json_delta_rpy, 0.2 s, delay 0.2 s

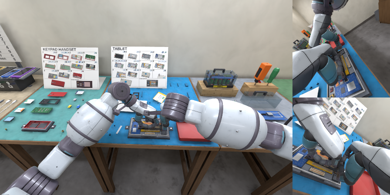R 702 -73 38, 3 -1 -100, 100 -8 3, 9, tips 24 37 132, 26 80 134, 9 54 85. L 693 9 15, -1 -8 -100, 0 100 -8, 0, tips 24 -49 131, 29 -64 133, 9 -56 79. Base. Camera 234 3 556, 80 3 -60, 4 -100 0

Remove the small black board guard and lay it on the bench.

{"right": {"position": {"x": 0.0, "y": 0.9, "z": -0.4}, "rotation": {"roll": 0.0, "pitch": -0.3, "yaw": -0.3}, "grip": 0.28, "thumb": {"thumb_x": -1.9, "thumb_y": -7.1, "thumb_z": 2.5}, "index": {"index_x": -1.2, "index_y": 6.7, "index_z": 2.1}, "middle": {"middle_x": 0.0, "middle_y": 0.0, "middle_z": 2.1}}}
